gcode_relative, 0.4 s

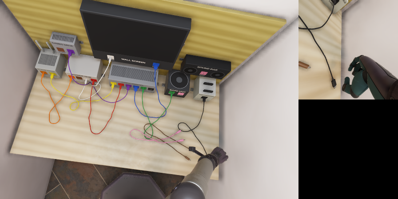R 396 -383 83, -27 -32 -91, 79 -61 -1, 10, tips 18 29 106, 18 65 108, 6 44 74, -10 40 66, -21 39 59. Base. Camera 313 88 1158, 33 -7 -94, 11 -99 11

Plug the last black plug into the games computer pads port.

G91 G1 X-28.8 Y-9.1 Z-14.6 A1.5 B-2.0 C-16.2 S10.3
